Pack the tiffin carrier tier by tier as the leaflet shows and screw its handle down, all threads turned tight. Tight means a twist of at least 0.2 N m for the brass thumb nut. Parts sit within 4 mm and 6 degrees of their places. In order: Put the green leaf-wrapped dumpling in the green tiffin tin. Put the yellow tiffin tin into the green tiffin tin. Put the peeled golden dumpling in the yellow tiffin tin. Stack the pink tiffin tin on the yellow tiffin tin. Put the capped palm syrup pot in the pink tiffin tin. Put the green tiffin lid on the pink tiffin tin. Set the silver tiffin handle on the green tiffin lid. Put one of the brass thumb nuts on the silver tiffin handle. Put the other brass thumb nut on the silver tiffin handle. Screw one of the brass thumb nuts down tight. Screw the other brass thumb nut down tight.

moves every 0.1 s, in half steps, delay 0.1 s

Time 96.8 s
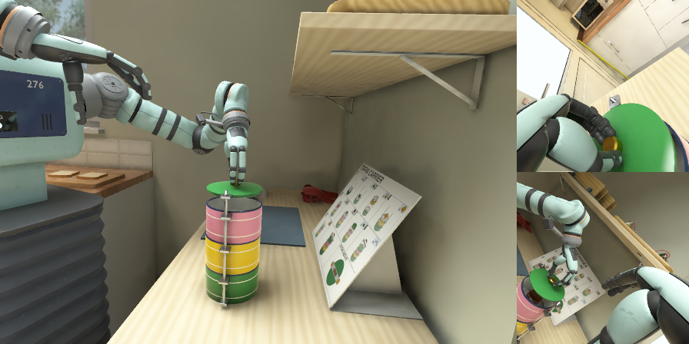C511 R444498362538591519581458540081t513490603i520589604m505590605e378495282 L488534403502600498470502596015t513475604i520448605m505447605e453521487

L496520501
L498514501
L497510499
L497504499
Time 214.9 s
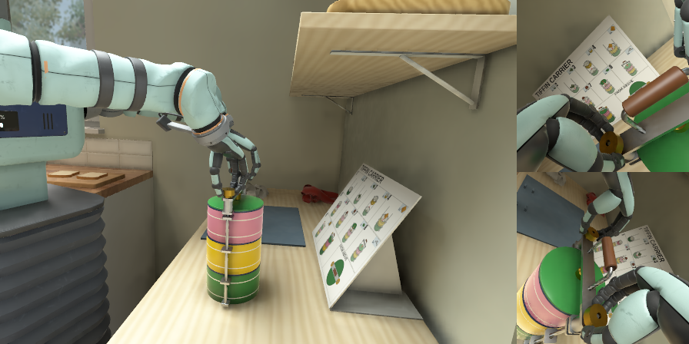C511 R486535386500600500568500573023t513521604i520557605m506557605e414489321 L491535421500600500401500489024t513479605i520442606m505443606e458497493

R497496497500586500500t501513496i499493498m499494497 L497498497501586502500t502479493i499511497m499510496
R496496500500604500500t502524491i498487496m499488495 L497496499498604501500t501482494
R496496501500608500500t503525490i498486495m499487495 L496496501497608499500t501482494m500510496e461516549
R497494499499608498500i498485496 L497496499497610499500t501483495m500509497
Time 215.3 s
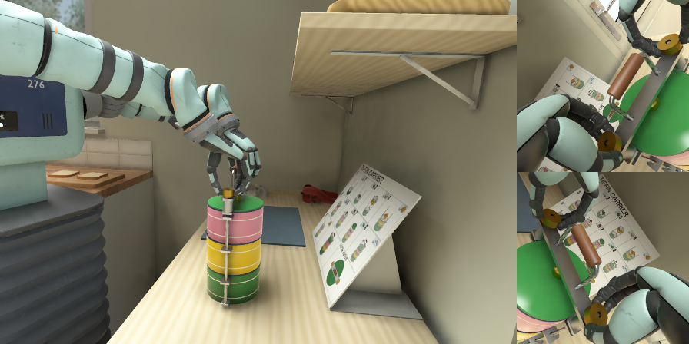C511 R486535385499600500598501519018t511525603i520556605m505556604e414479323 L491535421499600501413499550019t513475604i520444605m504444605e451500502

R497494499499602498500t504517494i499489497m500491497 L497496499497602499500t501488497i499506499m500507498
R497494497499564498500t501506498i499497499m500497499 L497494497497562499500t500496499i499502500m500502500
Rt500499500i500501500m500501500 Lt500501500i500499500m500499500
Ri499502500m500502500 L496496495i500499500
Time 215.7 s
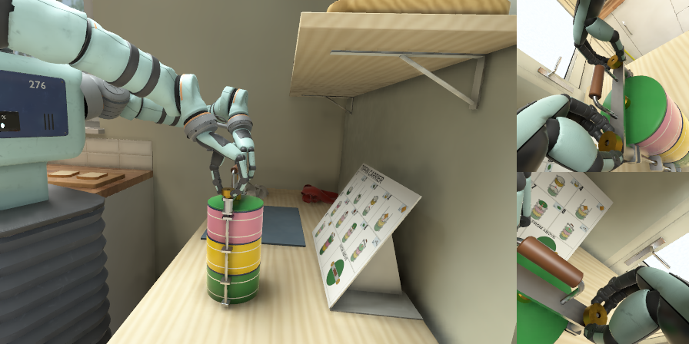C511 R486535386500600501592500462019t511524604i520556605m505555604e417472337 L491535422500600500456500590020t513476604i520444606m505444605e448503506

Rt500499500i500503500m500503500 Lt500501500i500498500m500498500
R496496500500498500500t500499500i500503500m500503500 Lt500501500i500497500m500497500
R498498501500490500500t500498500i500503500 L498498501500490500500t500502500i500496500m500496500
R498498501500454500500 L498498501502452499500m500498500e500496500
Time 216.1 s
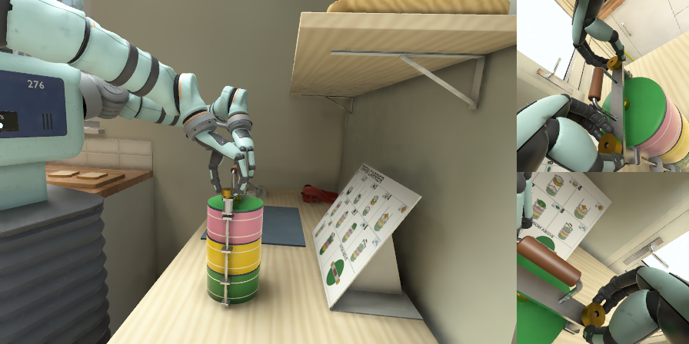C511 R486535385500600500593500463024t511522604i520559605m505558604e417472337 L491535421500600500455500589025t513479604i520441605m505441605e448503506

R497498499500414500500t501497500m500502500 L497498499502414499500
R494496496500396500500t501497501i500501500 L496494495500398500500t500502500m500499500
R495498493500392500500t501497501 L496494495499394498500t500503500
R498498494502392499500m501501501 L497496497501392497500m501499500
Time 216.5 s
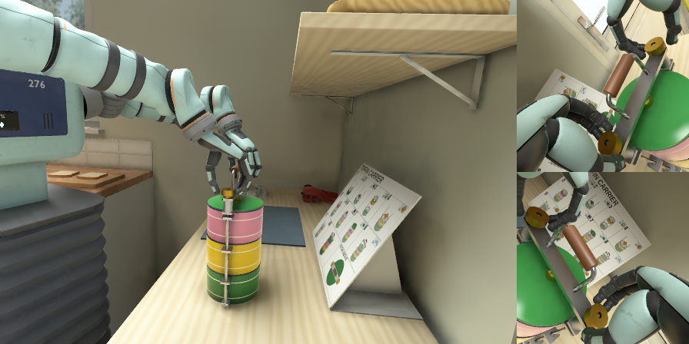C511 R485535385499600499597501525029t512519604i520561605m505560604e415477325 L491535421499600500411499545029t513480604i520439605m505439605e450501504

R499496498504400499500t501503500i500497500m501499501 L498496501501400497500t500497500i500503500m501503500
R501496502504438499500t501505500i500495500m500496501 L500494500501438497500t500495500i500505500m501505500
Ri500495500m500495500 Li500505500m500505500
R494498502t501504499i500498499m500498499 Lt500496499i499502499m500502499
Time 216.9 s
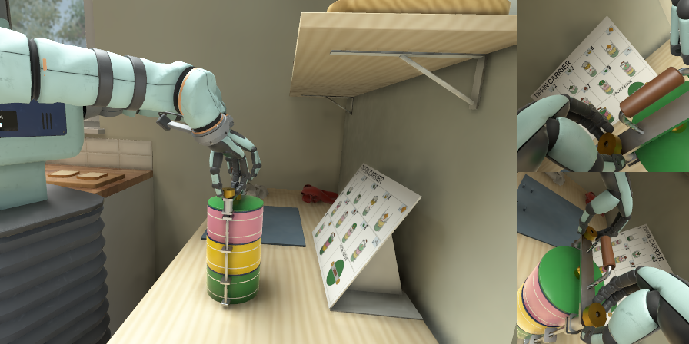C511 R486535385500600500567500574025t513521604i520558605m505559606e414488321 L491535421500600499401500488024t513479604i520442605m506442605e457497493

R492496501500510500500t501513496i499494498m500495497 L494496502502510499500t501485496i499507498m499507498
R495496498500546500500t501514496m500495497 L496498500501546502500t501483495i499507498m500507497
R497496497500584500500t501511497m500494498 L496498500501584502500i499508498
R497496499500604500500t501515495i499493498m499492497 L496496500500604500500t501484494i498509497m500507497e456524559
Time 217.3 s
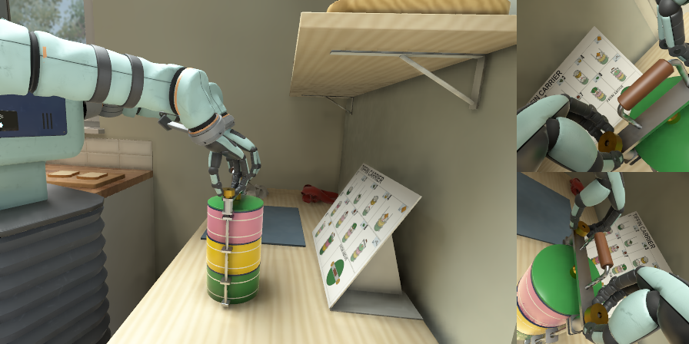C511 R486535385499600500583500556019t513525604i520556605m506558604e414486321 L491535421499600500401499512019t513476604i520444605m505444605e456498496

R497496499500608500500t502518494i499491498m499490497 L498496501499608498500t501482494i498510497
R497496499499608498500t502520493i498490497m499489496 L500496500497608499500t501480494i498512497m499510497
R499494496499602498500t501516495i499492498m500491497 L499496498497602499500t501485496i499510498m500507498
R496494495499564498500t500505498i500498499m500497499 L499496496497564499500t500495498i500503499m500502499
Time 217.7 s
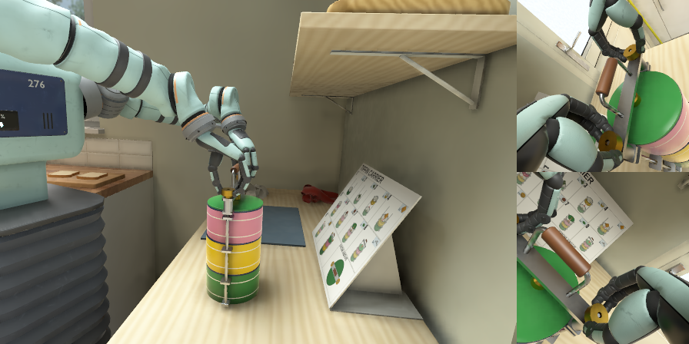C511 R486535386500600500598500479018t514526604i520556605m505557604e416473331 L491535422500600501440499580019t513475604i520443605m505445604e448502506

Rt499500500i500501500m500501500 L499496496t500501500i500500499m501499500
Rt499499500i500502500m500502500 Lt499502500i500499500m500498500
Rt499499500i500502500m500503500 Lt499502500i500498500m500498500
R497496499501498502500t499499500i500503500m500503500 L495496498500498500500t499502500i500497500m500497500
